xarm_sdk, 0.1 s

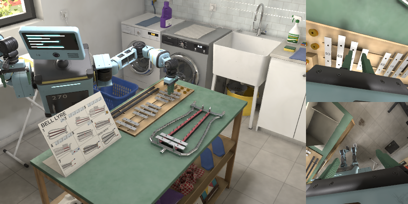R 361 -238 385, 0 0 -100, 0 -100 0, 110. L 170 682 85, 0 0 -100, 60 -80 0, 27. Base. Camera 1956 20 1145, -82 25 -51, 29 96 0
right.set_servo_cartesian([361.2, -237.9, 385.1, 180.0, 0.1, 0.0])
right.set_gripper_position(850)
left.set_servo_cartesian([170.0, 682.4, 85.4, 179.8, 0.0, 37.1])
left.set_gripper_position(211)
base.move(0.0, 0.0, 0.0)

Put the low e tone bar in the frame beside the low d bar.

right.set_servo_cartesian([361.2, -237.8, 385.3, 179.9, 0.1, 0.0])
left.set_servo_cartesian([121.5, 697.9, 78.4, 180.1, 0.2, 36.6])
base.move(0.1, -0.1, 0.0)
